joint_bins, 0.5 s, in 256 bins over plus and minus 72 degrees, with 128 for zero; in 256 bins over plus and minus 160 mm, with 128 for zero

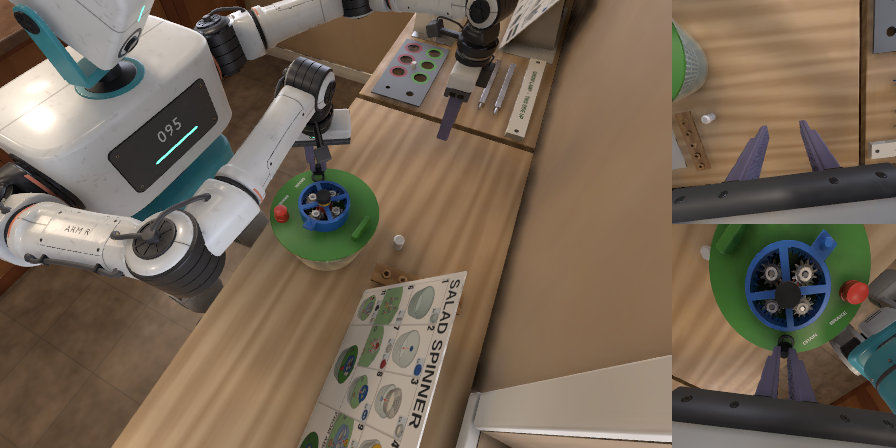R joints 100 -10 -84 83 -74 83 -29, 310 185 177, -13 20 -97, -84 -55 0, 12. L joints 104 55 -90 73 94 -104 -158, 520 410 202, 0 0 -100, -7 100 0, 52. Torso joints 358. Base. Camera 594 -219 745, -26 44 -86, 87 49 -1

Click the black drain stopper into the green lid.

127 128 127 129 127 127 129 0 128 128 128 128 128 128 128 103 128 128 128 128
